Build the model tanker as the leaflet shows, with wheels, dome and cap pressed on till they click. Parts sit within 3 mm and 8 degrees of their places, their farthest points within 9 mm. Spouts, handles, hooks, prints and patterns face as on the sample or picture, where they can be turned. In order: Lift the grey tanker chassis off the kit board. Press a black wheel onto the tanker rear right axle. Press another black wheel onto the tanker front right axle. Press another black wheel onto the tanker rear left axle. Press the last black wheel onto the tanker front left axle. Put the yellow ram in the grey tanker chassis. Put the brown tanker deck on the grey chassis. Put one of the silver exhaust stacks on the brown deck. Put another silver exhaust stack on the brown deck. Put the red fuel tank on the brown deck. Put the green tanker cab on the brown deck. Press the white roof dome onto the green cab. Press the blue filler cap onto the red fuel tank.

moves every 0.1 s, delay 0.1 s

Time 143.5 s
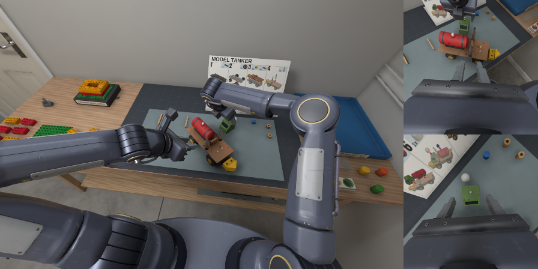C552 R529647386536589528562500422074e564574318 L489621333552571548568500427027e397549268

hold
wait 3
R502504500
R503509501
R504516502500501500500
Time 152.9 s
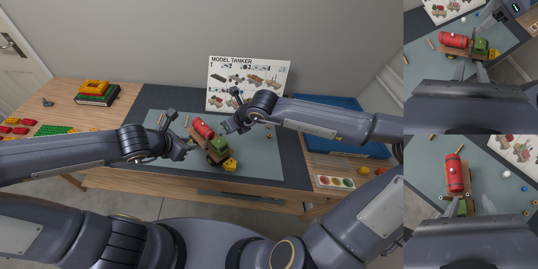C552 R522628359472586543583499555054e601563288 L489621334552571548568500427027e397549269

R528498556509507505500
R526513552509507505500
R522527545509507505500
R519541539509507505500
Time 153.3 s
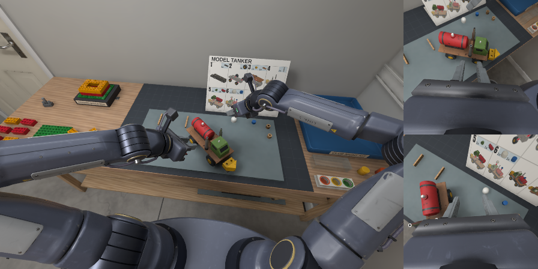C552 R532628379471579554588499548054e604570292 L489621334552571548568500427027e397549269

R516549533509507505500e503530518
R511550527508506504500e502531518
R508544522507505504500e502531516
R504530514
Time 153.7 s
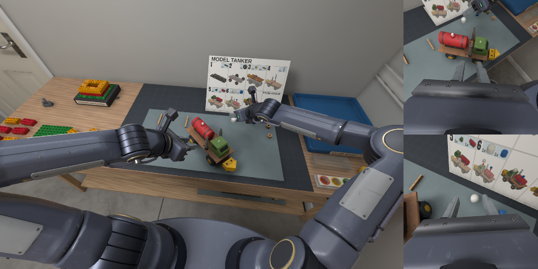C552 R540649395473569566592500538054e605582299 L489621333552571548568500427027e396549269

R501519507502501501500
hold
R499501500
hold
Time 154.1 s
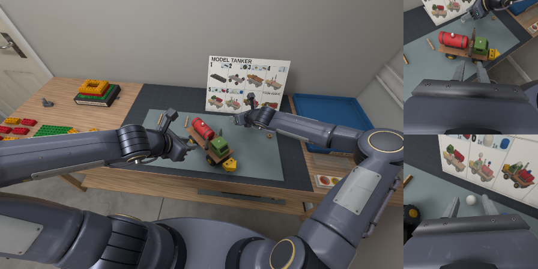C552 R541656398473567569593500537054e605589302 L489621333551571548568500427027e397548269

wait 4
R499503501
R498508503
R497514505
R497517506
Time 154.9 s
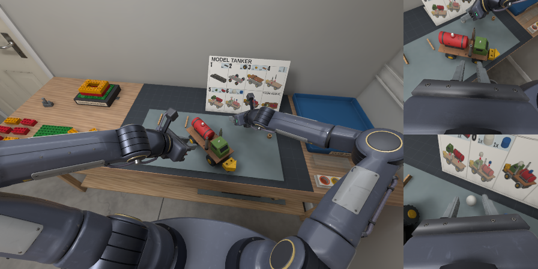C552 R540658399472567569593500537054e605590304 L489621333552571548568500427027e397548269

R498515505
R498510504
R499504502
R500501500
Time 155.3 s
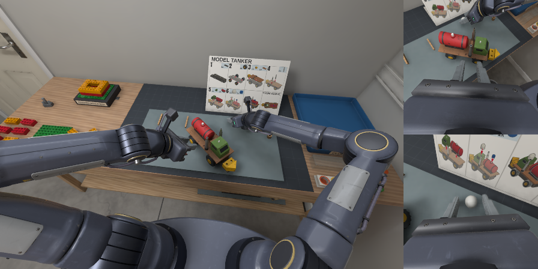C552 R539664401472567569593500537054e604595306 L489621333551571548568500427027e397548269

hold
R500499499500500500460
R500499499500500500460
R500499499500500500460
R500499499500500500460
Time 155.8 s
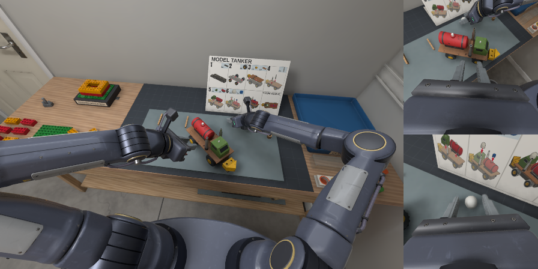C552 R539664402472567569593500537050e603595307 L489621333552571548568500427027e397548269

R500499499501500500465
hold
hold
hold
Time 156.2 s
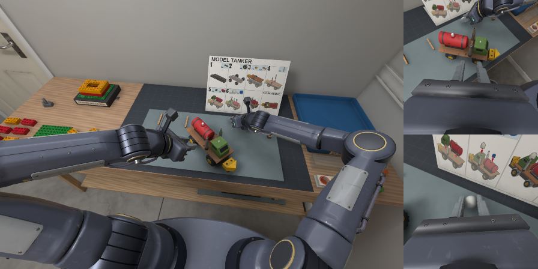C552 R540664402473567569593500537028e604595307 L489621333552571548568500427027e397548269

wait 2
R500494499
R499487497
R497473493500499500500
R494460488500498500500e502474488
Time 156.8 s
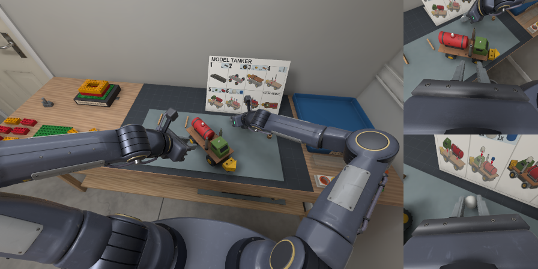C552 R539661401472567569593500537028e604594306 L489621333552571548568500427027e397548269

R491448481500496500500e503467482
R489442475500495500500e503465478
R487439471500494500500e503465475
R485441468500494500500e504469474
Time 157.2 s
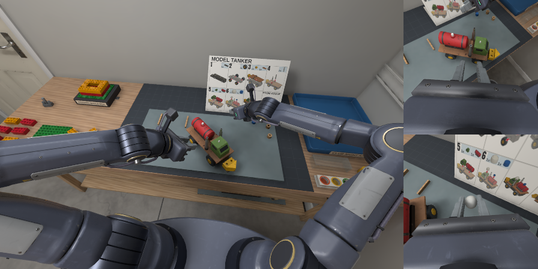C552 R535639393469566568591500542028e604581299 L489621333552571548568500427027e396549269

R482453461500494500500
R479469454499494500500
R475483445499493500500
R472494439500493500500
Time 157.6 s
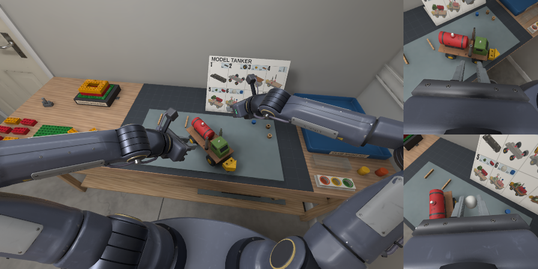C552 R527622377463567565587500550028e605568288 L489621334552571548568500427027e397549269

R472502439500494500500
R474507443500494500500e493481482
R479516455500495501500e496492493
R486524470500496501500e500503505
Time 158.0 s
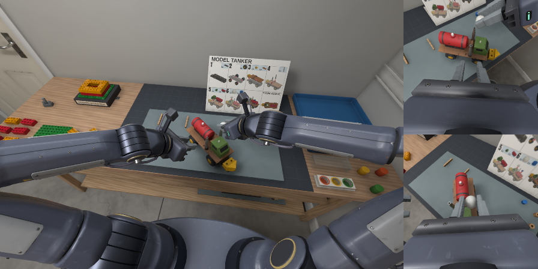C552 R516624353458567562582499557028e603558278 L489621334552571548568500427027e397549269

R493524485499497500500e502510512
R497517494e503510511
R500508499e502506507
R500503499e501502503
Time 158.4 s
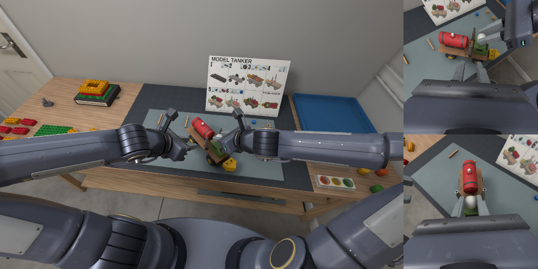C552 R514632348456567560580500560028e603560281 L489621334552571548568500427027e397549269

hold
hold
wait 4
R499501499501500501500
R499503499
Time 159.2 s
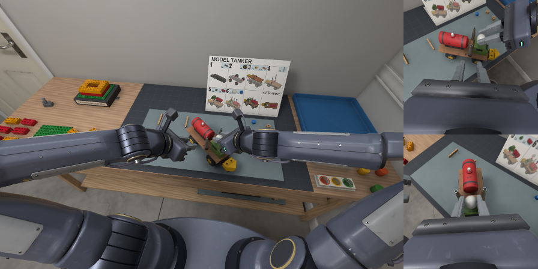C552 R514633348456567560580500560028e603560282 L489621334552571548568500427027e397548269

R500504499
R500503499
R500503499
R500503499
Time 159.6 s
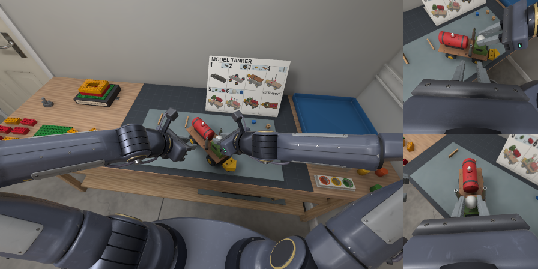C552 R513634348455566560580500560028e604562283 L489621334552571548568500427027e397549269

hold
hold
hold
R500500499
R500503499
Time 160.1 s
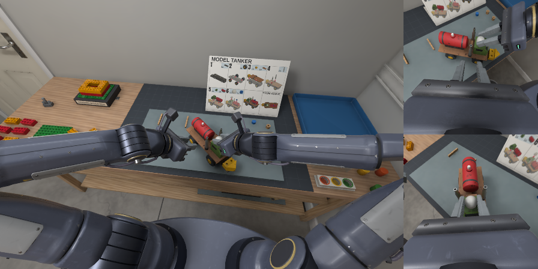C552 R513635348455566560580500560028e604563284 L489621334552571548568500427027e397549269

R500505499
R500506499
R500509499
R500511499
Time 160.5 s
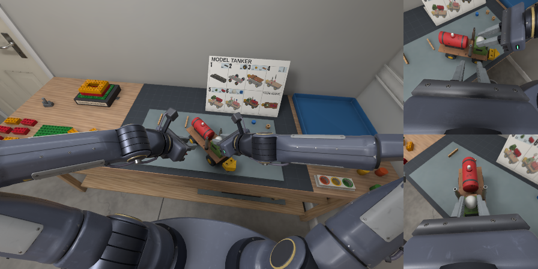C552 R513635348455565561580500560028e605564285 L489621334551571548568500427027e397548269

R500513499
R500515499
R500517499
R500500500500500500500
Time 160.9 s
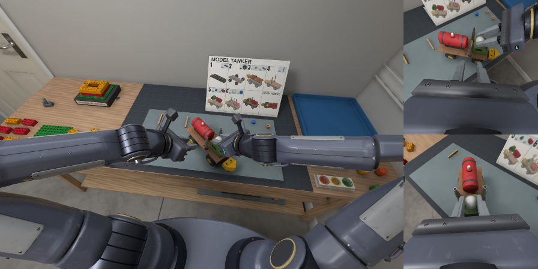C552 R513636349455564562580499560028e606566286 L489621334551571548568500427027e397548270

R500500499498500499500
R499501500
hold
hold
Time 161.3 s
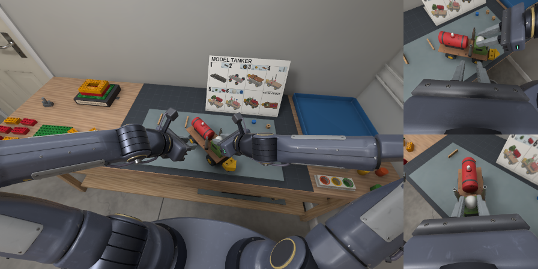C552 R514635349455565561580499560028e605564284 L489621334552571548568500427027e397549269

hold
R500499499500500500500
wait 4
R500500499500500500516
hold
hold
hold
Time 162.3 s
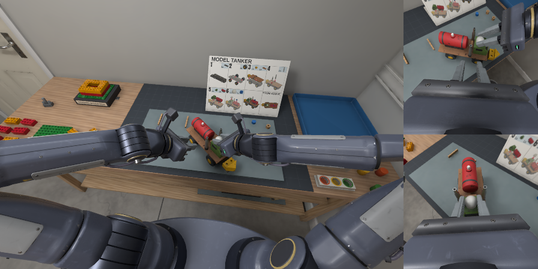C552 R513635348455565561580499560028e605564284 L489621334552571548568500427027e397549269

hold
R500499499
hold
hold
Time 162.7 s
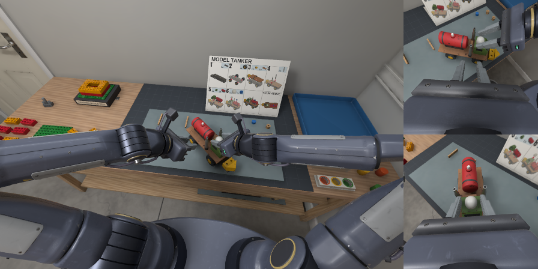C552 R514636348455565561580499560044e605564284 L489621334552571548568500427027e397549269

hold
hold
R500496498499500500500
R500491498498500499500
R502480500500503498500
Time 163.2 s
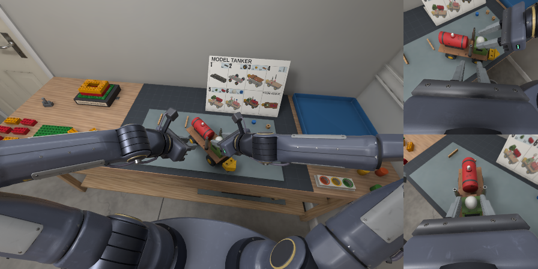C552 R513634348455566560580500560044e604563284 L489621334551571548568500427027e397549269

R506471505502507497500
R517471514503512496500
R528477524504516494500
R541487534504518494500
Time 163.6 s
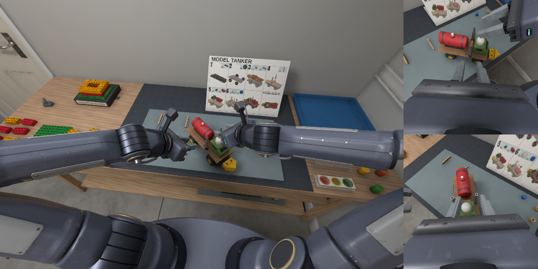C552 R518624352466566567587495549044e600554277 L489621334552571548568500427027e397549269

R547494540503518494500e501503504
R551499543502517495500e505509509
R550501543502515496500e506511511
R547505539501513498500e507513512
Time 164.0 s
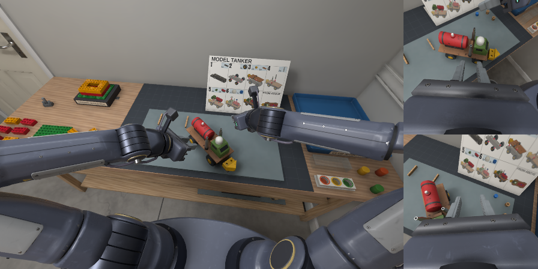C552 R538622369489566575595486527044e599554277 L489621334552571548568500427027e397549269

R543512535501510500500
R538527532500508503500
R531540527499506505500
R525548523498503506500
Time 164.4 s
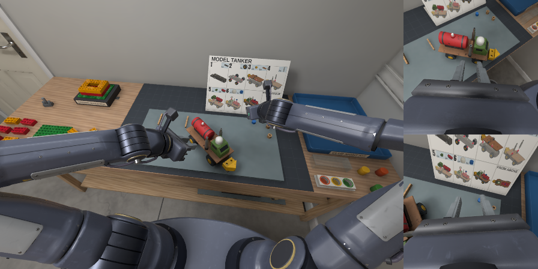C552 R555630383498566575598488513044e603561283 L489621334552571548568500427027e396549269

R523550521499501507500
R521549519499501507500e517542517
R515541516499500506500e514538513
R508528511500500504500e508527510
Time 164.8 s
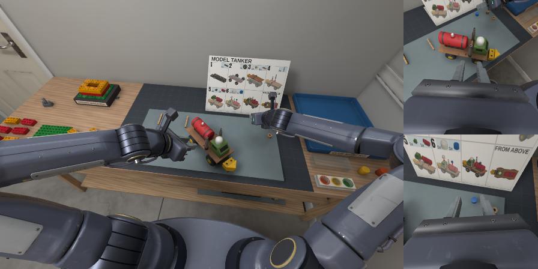C552 R564650392493567574599497511044e609576290 L489621333551571548568500427027e396549269

R504517506500500502500e504516506
hold
hold
hold
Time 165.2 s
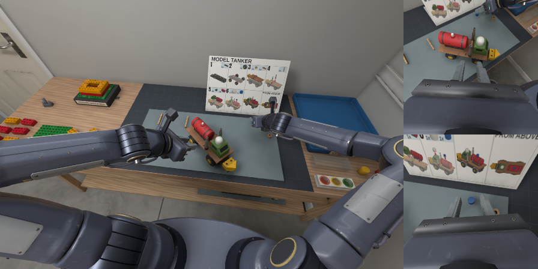C552 R565657394491567574599500512044e611584293 L489621333551571548568500427027e396549269

hold
hold
hold
R500500499
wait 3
R499502501
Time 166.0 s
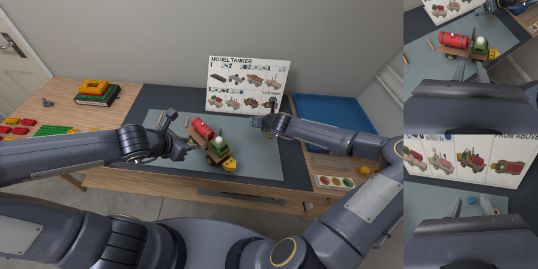C552 R565657394491567574599500512044e611584293 L489621333551571548568500427027e396549269

R499507503
R499512506
R499515507
R499513506
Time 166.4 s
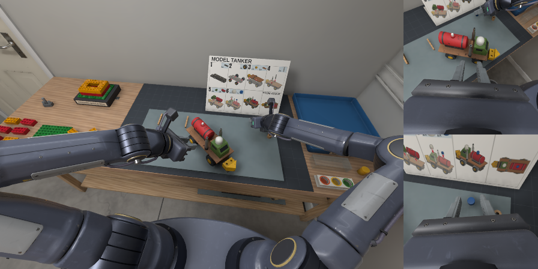C552 R565660396491567574599500512044e611586295 L489621333551571548568500427027e396549269

R499509503
hold
hold
R500499499
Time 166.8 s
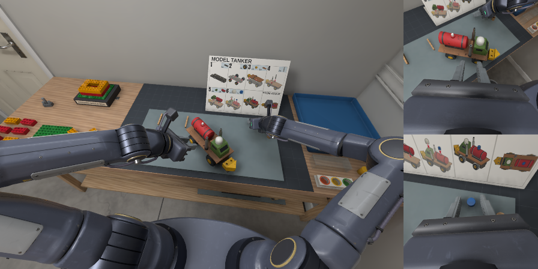C552 R565664398491567574599500512044e611590297 L489621333551571548568500427027e397549269

R500499499500500500460
R500499499500500500460
R500499500500500500460
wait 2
R500499499500500500470
hold
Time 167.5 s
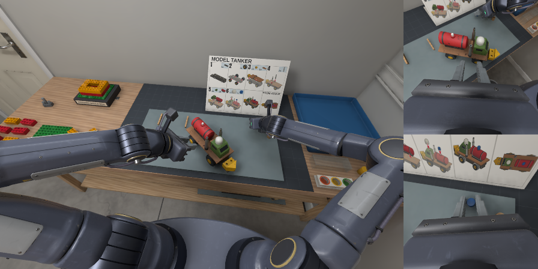C552 R565664398491567574599500512020e611590297 L489621333551571548568500427027e396549269

hold
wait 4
R500495499
R498489498
R490478495501498500500
